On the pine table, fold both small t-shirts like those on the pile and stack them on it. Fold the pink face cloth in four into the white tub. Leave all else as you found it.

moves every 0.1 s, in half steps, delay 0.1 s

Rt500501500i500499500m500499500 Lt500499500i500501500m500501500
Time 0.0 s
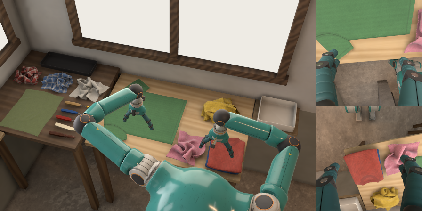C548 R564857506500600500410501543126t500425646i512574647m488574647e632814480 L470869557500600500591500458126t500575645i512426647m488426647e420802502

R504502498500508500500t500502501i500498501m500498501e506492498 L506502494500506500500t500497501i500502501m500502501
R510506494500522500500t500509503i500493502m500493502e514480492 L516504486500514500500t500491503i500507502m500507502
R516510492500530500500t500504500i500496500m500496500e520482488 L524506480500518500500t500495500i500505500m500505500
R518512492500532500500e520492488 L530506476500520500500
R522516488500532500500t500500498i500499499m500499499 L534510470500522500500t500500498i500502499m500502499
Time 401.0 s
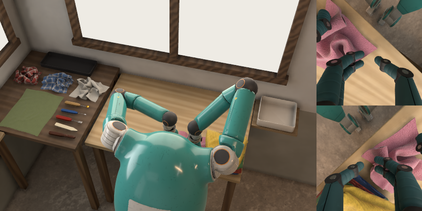C548 R539892521500600500444500583022t500480645i512518647m488519647e591782532 L510892534500600500406500465022t500520646i512482647m488481647e447840575

R498510502 L502510498
R498520500t500501500i500499500m500499500 L504520496t500499500
R498528502 L504528496
R498532502 L506532496i500502500m500501500
R498532502t500501500m500499500 L506532496t500499500i500501500
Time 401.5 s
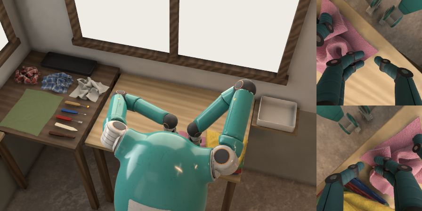C548 R539897521500600500444500583020t500481645i512518647m488518647e590785534 L511897533500600500406500465020t500519646i512482647m488482647e448842574

R498530502 L504530496
R498524500 L502522498
R500516500 L500516498
R500514498 L500510500
R502514498 L500510500
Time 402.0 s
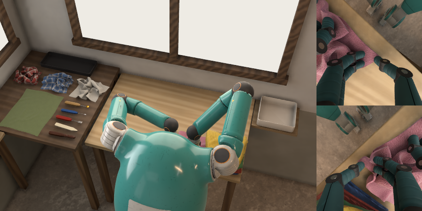C548 R538902522500600500444500583017t500481645i512516646m488516646e590791537 L512903533500600500406501465018t500519646i512483647m488483646e448846572

R502514496i500502502m500503501 Li500499500m500499500
Ri500503502
Rm500504502
Ri500504503m500505502
R502512496t500501500i500501502m500502502 Lm500498501
R502510496t500504499i500500501m500500501 L500508500t500496499i500502500m500502500
R502510498t500508497i500497499m500496499 Lt500492497i500505499m500505499
R500510498t500513495i500492498m500492497 L502508502t500486495i500509497m500509497
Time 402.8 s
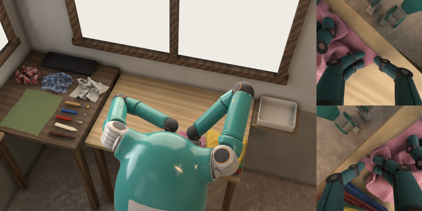C548 R538903522499600501444499583016t500482645i512516645m488515646e590792537 L512903533500600500406500465018t500518645i512483646m488483646e448846572

Rt500515493i500490497m500489496e490500504 Lt500483492i500513495m500513495
Rt500515493i500487496m500488496 L500504500t500484492i500513495m500513495
R502506498t500512495i500488497m500490497 L500502500t500488494i500511496m500511496
Rt500510495m500492497 L502502500t500492497i500508497
Rt500510495i500488496m500493498 Li500508498m500507498
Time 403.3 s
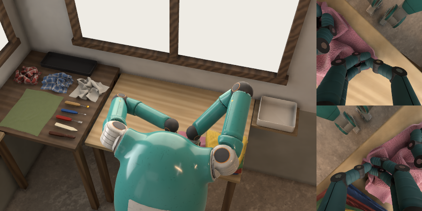C548 R538903522500600500444499583000t500497640i512510643m488504642e589792537 L512904533500600500406500465000t500500638i512495642m488496642e448846572

R502506498t500511495i500487496 L502500502t500493498m500507498
R502506500 L504500502t500510508i500494505m500494505
Rm500493497 Lt500508507i500497504m500497504
Rt500512494i500486495m500492497 Lt500506505i500499503m500498503
R500508500 L502504500t500501503i500501502m500501502
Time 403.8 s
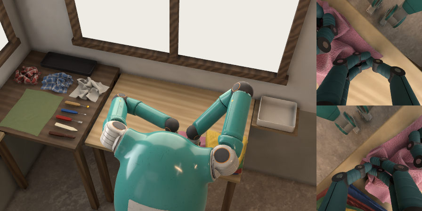C548 R538903522499600500443499582000t500497641i512509644m488503642e589791537 L513903533500600500406500465000t500503642i512495645m488495645e448846572

Lt500500502i500502501m500502501
Rt500513493i500486495m500492496 L502506500t500499502i500503501m500502501
Lt500498501i500503501m500503501
Lt500496498i500504499m500503499
Ri500486494m500492496 Lt500486493i500511495m500511495
Lt500478486i500517490m500517490
Lm500517491
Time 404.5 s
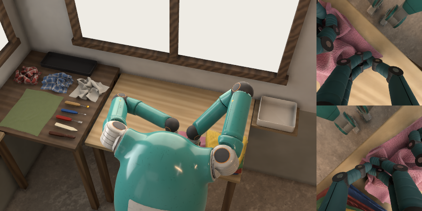C548 R538903522499600501443499582000t500497641i512509644m488502643e589792537 L513903533501600500406501465000t500503645i512498646m488498646e448846572

Li500517491
hold
hold
R500500500 L498492498
R500492500 L498480498t500482489
R498484500 L500480500502498498500t500489493i500510494m500510494
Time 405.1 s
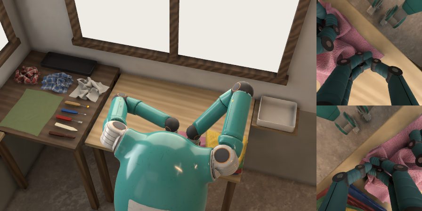C548 R538902522499600500443499582000t500497641i512509644m488501642e589791537 L513902533501600500406500465000t500500643i512499646m488499646e448845572

R498478500i500485494 L502486500504498494500t500499499i500502498m500502498
R496478500t500513493 L500492500504498494500t500515502i500487501m500487501
R498480502 L500496500504498494500t500508502i500495501m500494501
Rm500490496 Lt500514502i500488501m500488501
Rt500512493 Lt500513501i500488500m500488500
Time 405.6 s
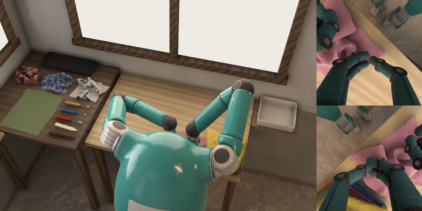C548 R537897522500600501443500582000t500499641i512503643m488502643e589787535 L513899533506600502407506464001t500509645i512491647m488491647e447844573

Rt500496505i500502504m500502504
R498500500t500495505i500502503m500502503 Lm500493500
Rt500495503i500502502m500503502
Rt500506497i500493497m500494497 Lt500503500i500496500m500496500
Rt500506497i500494497 Li500497500m500497500
Rt500501500i500498499m500498500 L500502500
